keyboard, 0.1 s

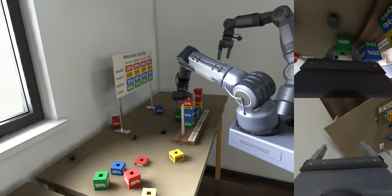R 528 169 1436, -11 99 13, -76 0 -65, 110. L 171 442 1152, -21 86 -46, 91 0 -41, 48. Base. Camera 493, -2 29 96, 100 6 0

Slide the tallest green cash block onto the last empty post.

L> x16
